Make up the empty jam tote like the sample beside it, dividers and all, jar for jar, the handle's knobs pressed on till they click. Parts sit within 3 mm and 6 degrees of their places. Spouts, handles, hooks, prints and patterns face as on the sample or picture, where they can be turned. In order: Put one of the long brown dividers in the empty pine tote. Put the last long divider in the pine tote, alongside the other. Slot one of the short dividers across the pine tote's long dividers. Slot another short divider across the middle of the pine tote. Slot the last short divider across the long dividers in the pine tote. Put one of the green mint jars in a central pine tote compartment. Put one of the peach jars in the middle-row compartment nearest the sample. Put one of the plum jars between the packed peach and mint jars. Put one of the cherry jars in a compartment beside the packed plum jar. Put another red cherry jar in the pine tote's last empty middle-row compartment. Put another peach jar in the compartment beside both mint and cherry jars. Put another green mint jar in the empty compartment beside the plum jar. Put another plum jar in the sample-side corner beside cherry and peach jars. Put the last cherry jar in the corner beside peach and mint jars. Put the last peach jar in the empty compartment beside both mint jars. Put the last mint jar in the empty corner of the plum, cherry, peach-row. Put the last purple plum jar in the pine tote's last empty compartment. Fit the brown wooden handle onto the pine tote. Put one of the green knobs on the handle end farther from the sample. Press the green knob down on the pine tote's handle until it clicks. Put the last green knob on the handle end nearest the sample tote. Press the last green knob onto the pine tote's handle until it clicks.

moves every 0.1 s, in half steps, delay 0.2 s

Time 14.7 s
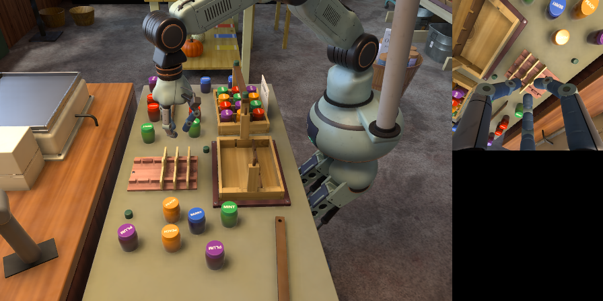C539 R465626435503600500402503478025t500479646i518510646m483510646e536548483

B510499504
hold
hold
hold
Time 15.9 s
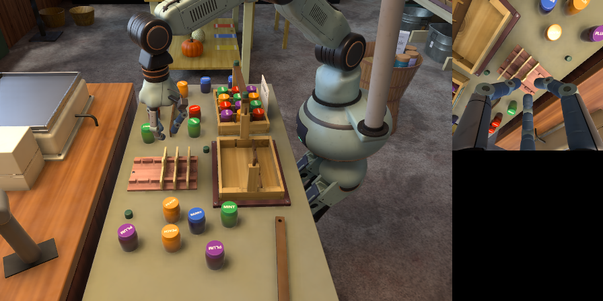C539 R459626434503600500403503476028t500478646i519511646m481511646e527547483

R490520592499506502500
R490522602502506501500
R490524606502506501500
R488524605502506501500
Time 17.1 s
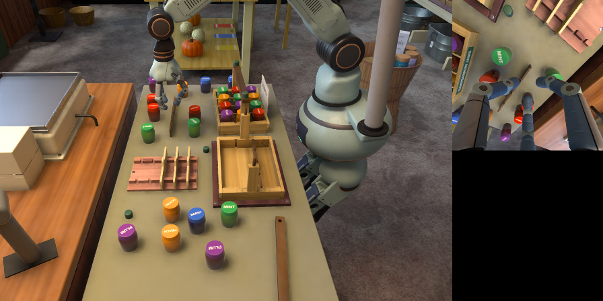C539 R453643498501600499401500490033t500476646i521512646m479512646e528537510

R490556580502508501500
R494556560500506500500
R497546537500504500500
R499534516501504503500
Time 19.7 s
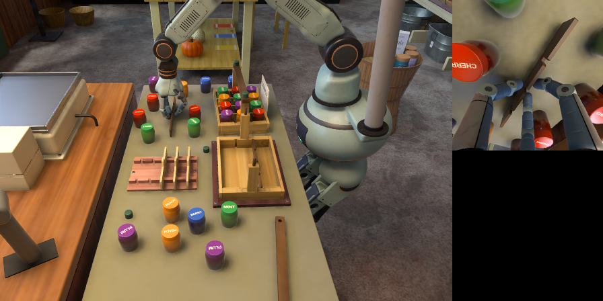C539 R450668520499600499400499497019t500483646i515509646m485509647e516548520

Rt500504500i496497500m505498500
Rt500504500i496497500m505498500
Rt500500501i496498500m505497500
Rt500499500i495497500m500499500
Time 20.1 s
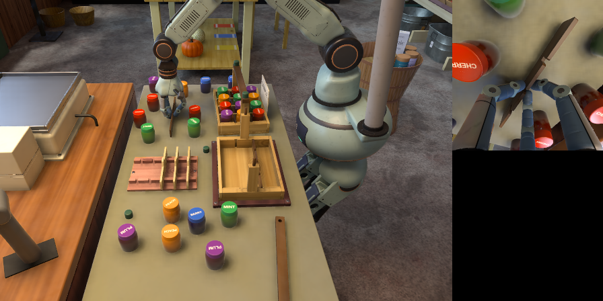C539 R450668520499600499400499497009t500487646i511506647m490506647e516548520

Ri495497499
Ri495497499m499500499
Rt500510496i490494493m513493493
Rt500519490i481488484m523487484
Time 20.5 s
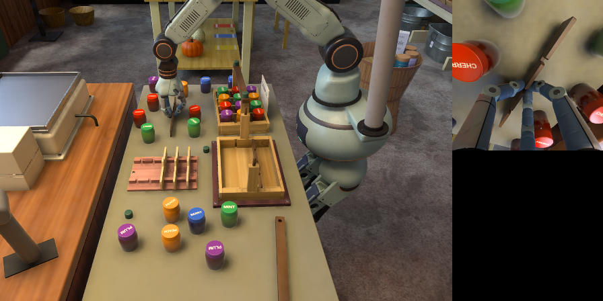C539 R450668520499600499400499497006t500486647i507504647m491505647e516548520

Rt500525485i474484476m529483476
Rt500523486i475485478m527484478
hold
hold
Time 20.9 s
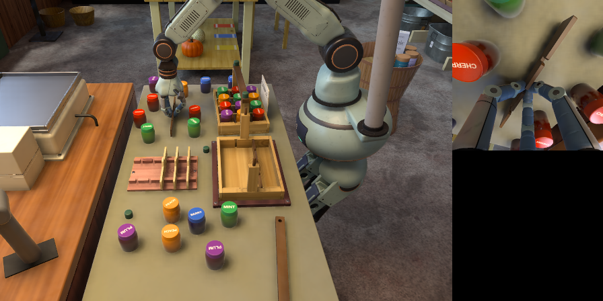C539 R450668520499600499400499497000t500489646i505503645m495503645e516548520

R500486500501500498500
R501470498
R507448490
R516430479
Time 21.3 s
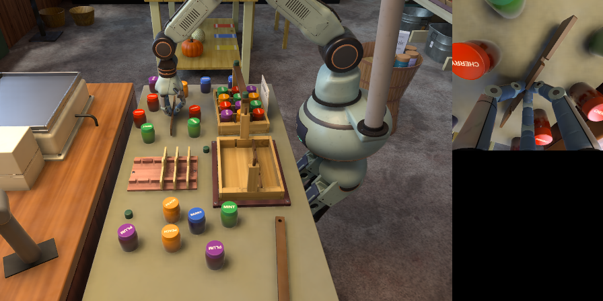C539 R450666520500600500400500497000t500489646i505503645m495503645e517548520

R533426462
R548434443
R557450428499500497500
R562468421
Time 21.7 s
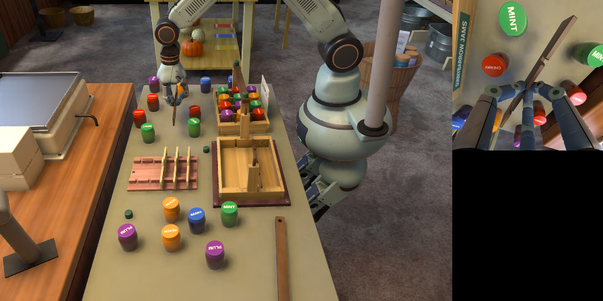C539 R455652514500600500400500497000t500489646i505503645m495503645e524539518

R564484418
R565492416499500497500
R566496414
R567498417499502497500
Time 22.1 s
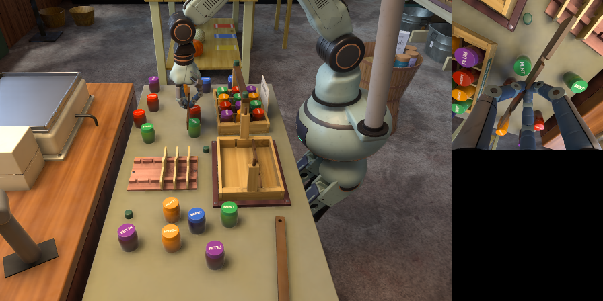C539 R469645496500600500400500497000t500489646i505503645m495503645e535531512

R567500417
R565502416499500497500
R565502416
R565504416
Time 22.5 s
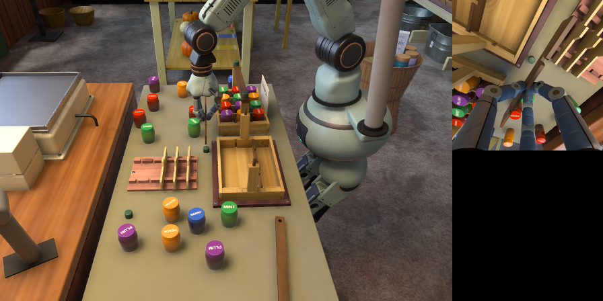C539 R484645478501600501400501498000t500489646i505503645m495503645e543527506

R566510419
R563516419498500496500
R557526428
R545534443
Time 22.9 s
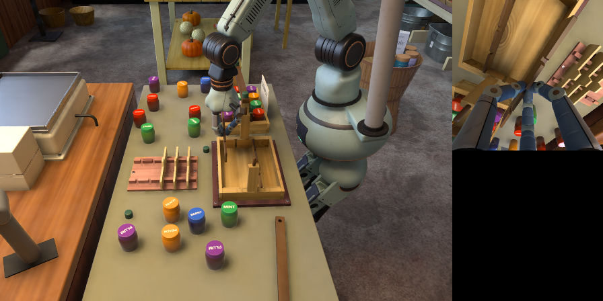C539 R498647459502600501400502498000t500489646i505503645m495503645e547525500

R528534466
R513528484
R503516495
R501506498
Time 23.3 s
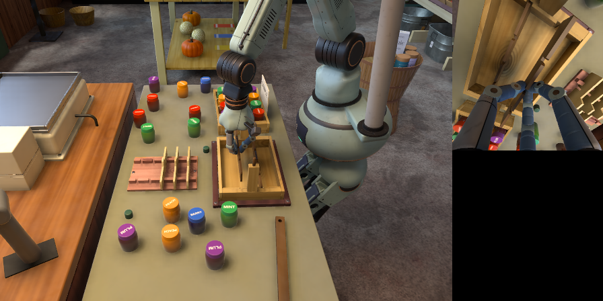C539 R507654449503600500400503497000t500489646i505503645m495503645e547528493

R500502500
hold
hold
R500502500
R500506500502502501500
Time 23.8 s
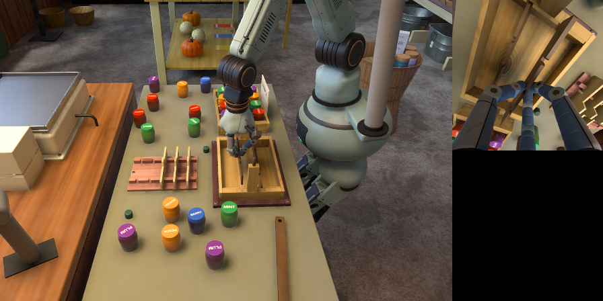C539 R507655448504600500400504497000t500489646i505503645m495503645e546529491

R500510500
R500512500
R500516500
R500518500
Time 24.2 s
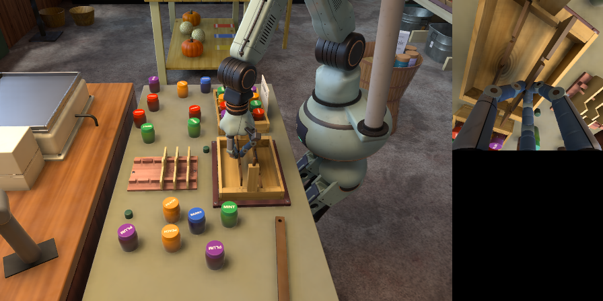C539 R507657448503600501400503498000t500489646i505503645m495503645e545529491

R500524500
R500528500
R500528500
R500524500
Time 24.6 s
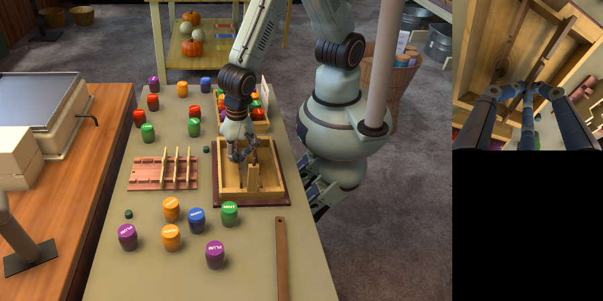C539 R507661448503600501400503498000t500489646i505503645m495503645e543531489

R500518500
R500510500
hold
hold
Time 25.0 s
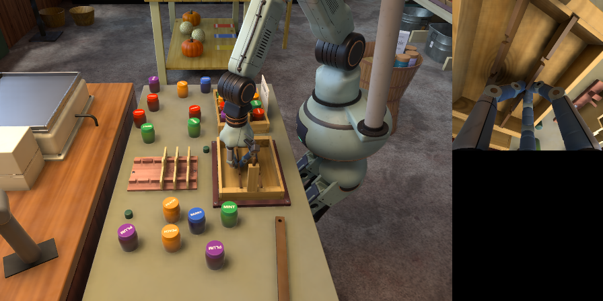C539 R507666448503600501400503498000t500489646i505503645m495503645e541534487

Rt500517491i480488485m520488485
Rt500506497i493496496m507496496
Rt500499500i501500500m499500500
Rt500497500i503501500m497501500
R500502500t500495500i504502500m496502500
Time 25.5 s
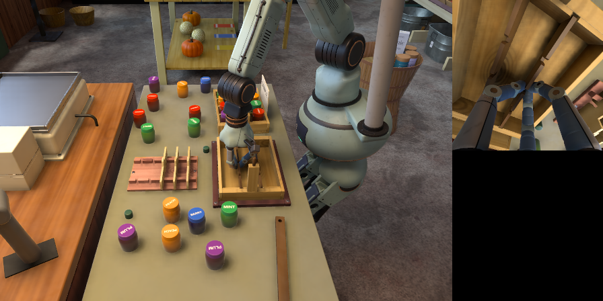C539 R507666448503600501400503498001t500488646i506504646m494504646e541534487

Rt500490500i510505500m491505500
Ri510506501m491505501
Rt500497500i508504501
hold
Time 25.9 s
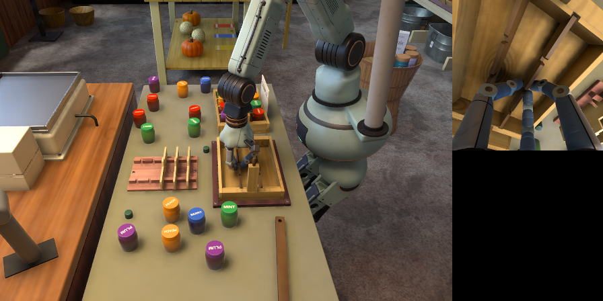C539 R507666448503600501400503498016t500480647i512507646m488507646e541534486

Rt500502500m498501500
R500498500
R500486500
R497470501
R488448499
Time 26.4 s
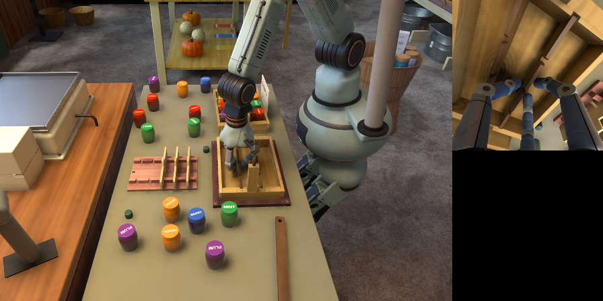C539 R507666448503600501400503498025t500479647i518510647m483510647e541534487

R474434500499500502500
R443440499
R413458498501498503500
R397480496
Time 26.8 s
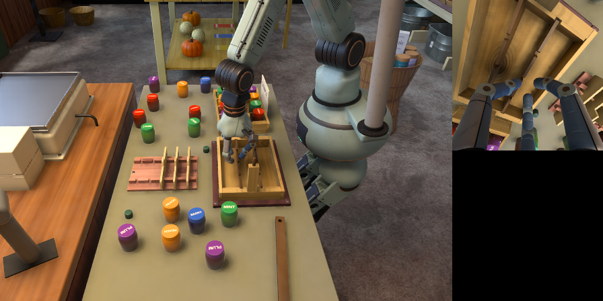C539 R504656448502600500400502498025t500479647i518510647m483510647e544530491

R395496495
R402508495499500502500
R417518498498500503500
R446524498499500504500
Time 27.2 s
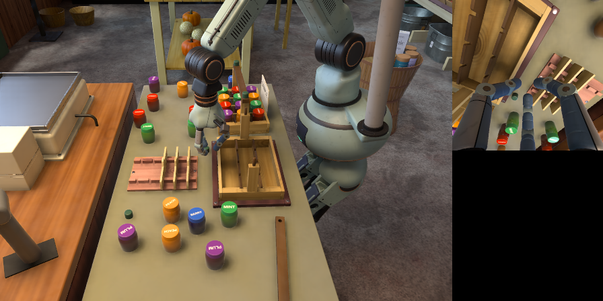C539 R483650448502600500400502497025t500479647i518510647m483510647e537535490

R474524500
R491514499
hold
hold
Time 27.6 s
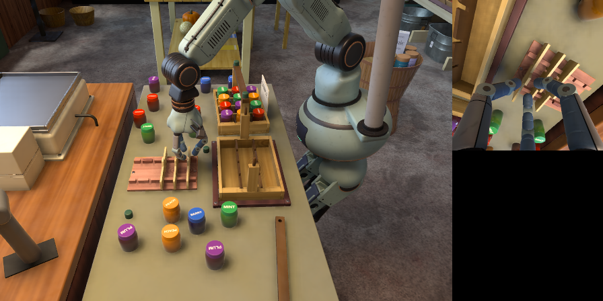C539 R471655447500600500400500497025t500479647i518510647m483510647e529543488

hold
R499512497499498502500
R499524497
R500528500
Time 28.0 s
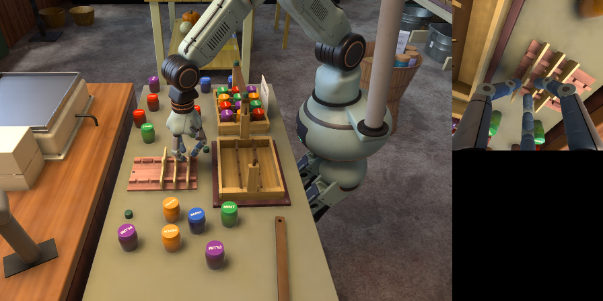C539 R470655447500600500400500497025t500479647i518510647m483510647e529543488

R500528500
R500524500
R500514500
R500508500
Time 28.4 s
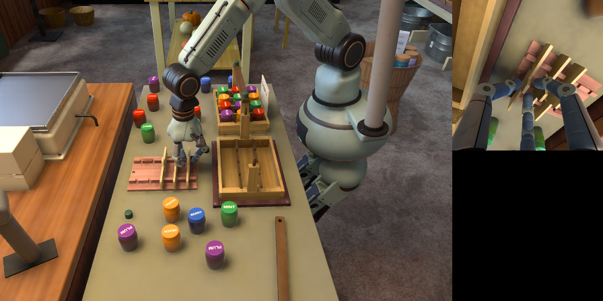C539 R470661447499600499400499496025t500479647i518510647m483510647e527545487

hold
R500500500
hold
Rt500505500i495497500m504497500
hold
Rt500505500i495497500m504497500
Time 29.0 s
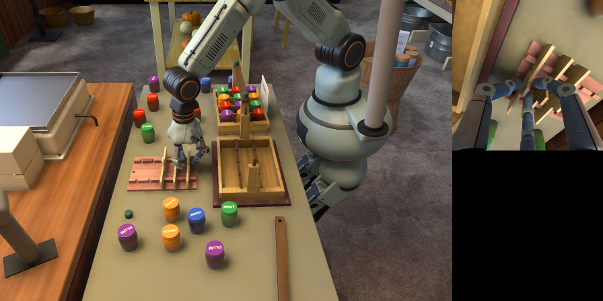C539 R470663447499600499400499496025t500479647i518510647m483510647e527546486

Rt500505500i495497500m505497500
Rt500505500i495497500m505498500
Rt500505500i495497500m505497500
Rt500500499i494497499m505497500
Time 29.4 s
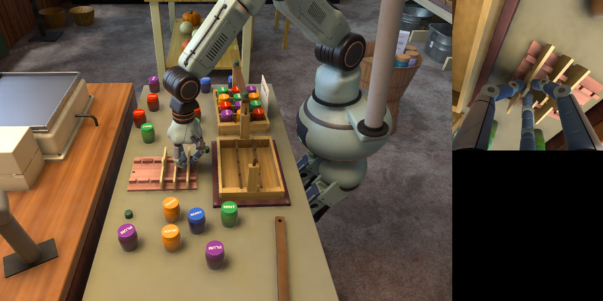C539 R470663447499600499400499496013t500485647i512507647m487507647e527546486

Rt500499500i494496499m501499500
Rt500507497i493495496m506496496
Rt500517492i485490489m516490489
Rt500525486i477485480m524485480
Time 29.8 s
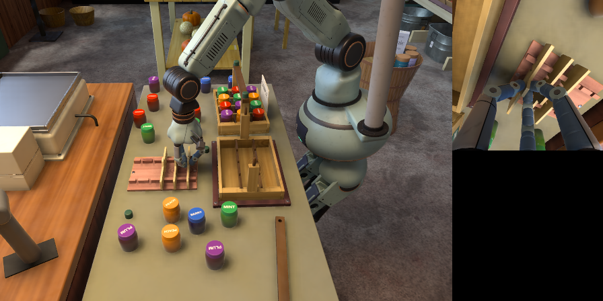C539 R470663447499600499400499496006t500486647i507505648m491505647e527546486

Rt500525485i476483478m525484479
hold
hold
R500494500m525485479
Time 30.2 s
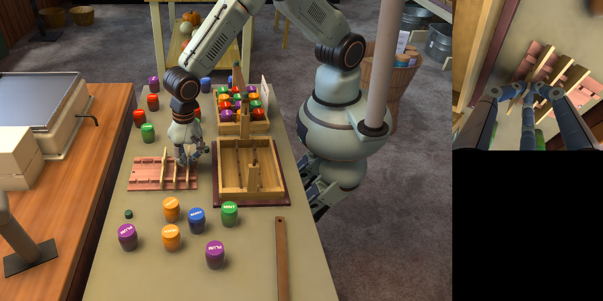C539 R470663447499600499400499496000t500489646i505504646m494504645e527546486

R500486500
R500474500500492500500
R501464498500484500500
R508458498500474500500
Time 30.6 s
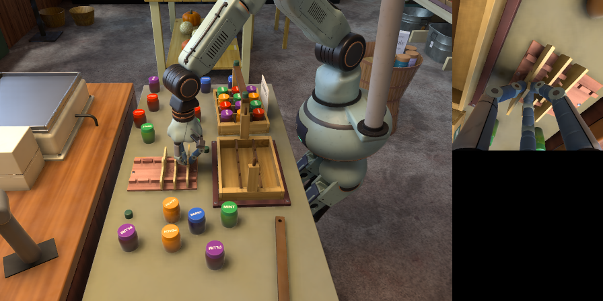C539 R470661447499600499400499496000t500489646i505504646m495505645e527545486

R517456497500466500500i477482479
R526460493502464501500
R534468489503462499500
R539476488501462498500
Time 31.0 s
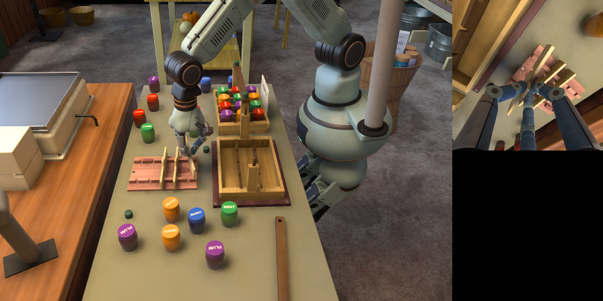C539 R473652446499600499403499475000t500489646i505504646m495505645e531541488

R544482488501464498500
R547488488500462500500
R548492486500462500500t499523485i478481479
R547494488501464498500
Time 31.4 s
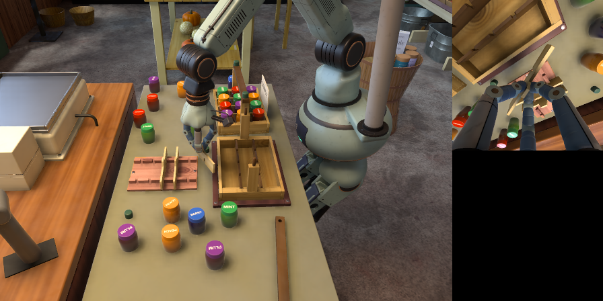C539 R482647443499600500414499448000t500489646i505504646m495505645e537536489

R548496486501462498500
R548500486501462498500
R548500486500464500500
R547500488500464500500
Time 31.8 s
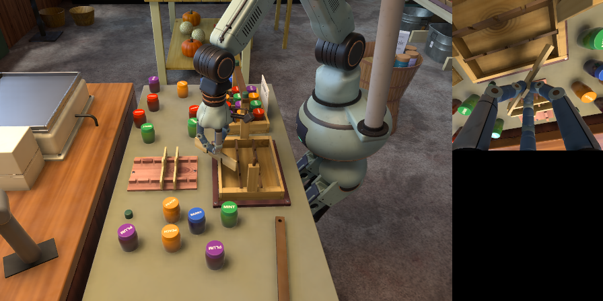C539 R492646440500600500433500426000t500489646i505504646m495505645e542532489

R547502488501462498500
R548504486501462498500t499524485i479480480
R548506486501464498500
R548508486499464497500
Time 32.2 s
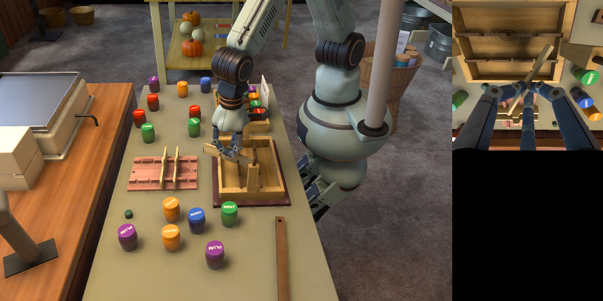C539 R503646438500600501457500410000t500489646i505504646m495505645e547529489

R545512487498462499500
R538516489500462500500
R532520492501464498500
R518518495501472498500
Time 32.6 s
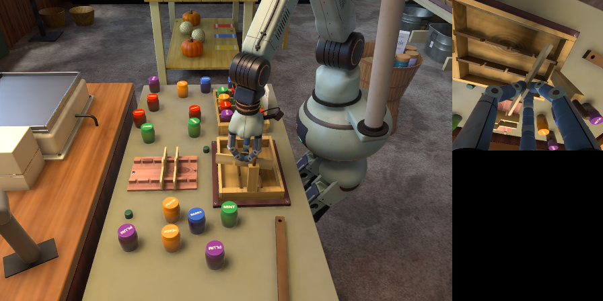C539 R513648435500600500484500401000t500489646i505504646m495505645e550528488

R507512497500480500500
R503508499
Rt499524485i479479480
Rt499524485
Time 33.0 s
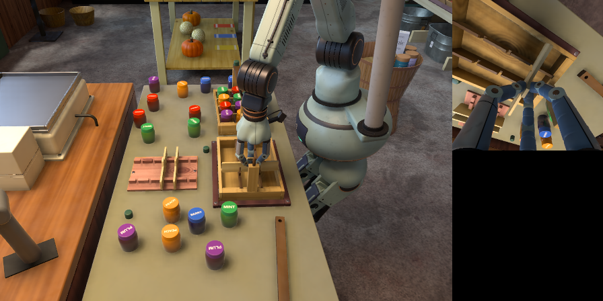C539 R516652434500600501503501400000t500489646i505504646m495505645e551529486

Rt499524485
Rt499524484
Rt499524484
Rt499524484
R499504502501504498500t499524484
R497506501502510497500t498524484
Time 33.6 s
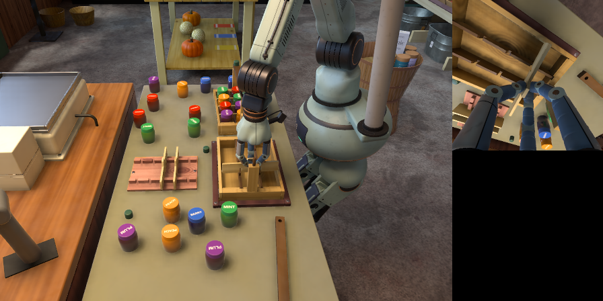C539 R516652434500600501503501400000t500489646i506504646m495505645e551529485

R497510501502510497500t498524485i480479480
R500512500t498524485
R500514500500502500500t498524485
R500518500t498524484
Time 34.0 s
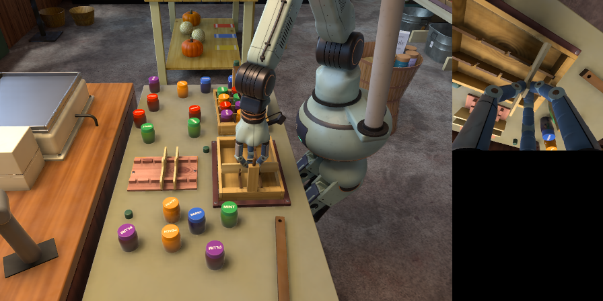C539 R516653434502600502498502400000t500489646i506504646m495505645e549530484

R500524500t498524485
R500528500t498524485
R500528500t498524485
R500526500t498524484
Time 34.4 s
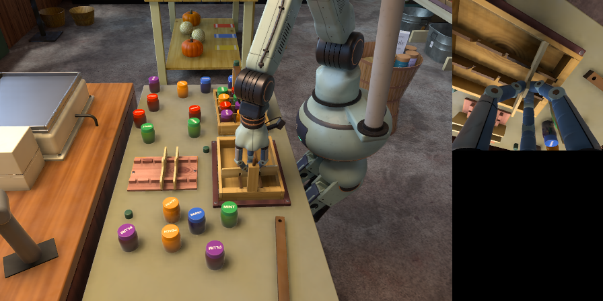C539 R516657434502600502497502400000t500489646i506503646m496505645e548532482

R500518500t498525484
R500510500t498525484
Rt498525484
R500502500t498525484
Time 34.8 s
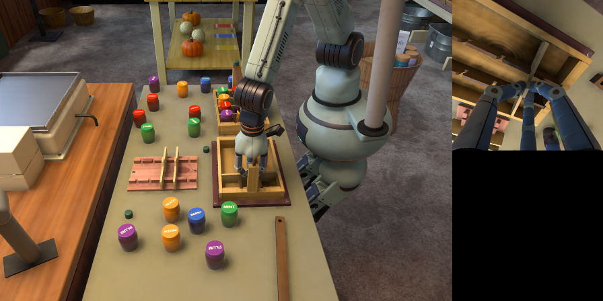C539 R516663434502600502497502400000t500489646i507503646m496505645e546534480

Rt498525484
Rt498525484
R500500500t498525484
R500494500t498525484
R500486500t498525484
R500474500t498525484
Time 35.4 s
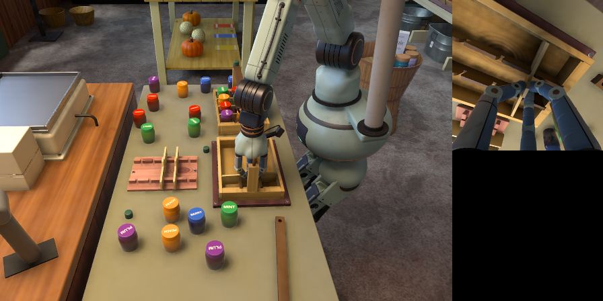C539 R516663434502600502497502400000t500489646i507503646m496505645e546534480

R500464500t498525484
R500460500t498525484
R500464500t498525484
R500472500t498525484m522484480
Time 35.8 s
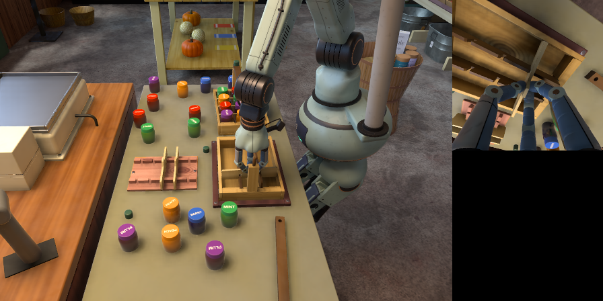C539 R516657434502600502497502400000t500489646i507503646m497505645e548532482

R500480500t498525484
Rt498525484
Rt498525484
R500500500t498525484
